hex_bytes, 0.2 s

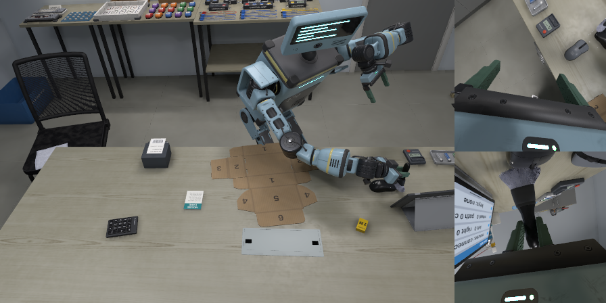R 665 1061 1023, 88 40 25, -27 0 96, 24. L 643 892 1373, 48 86 -15, -68 26 -69, 110. Base. Camera 1169, -4 66 75, 100 6 0

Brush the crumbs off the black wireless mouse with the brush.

8087617FF800800800FF3800800800800800800000800800800
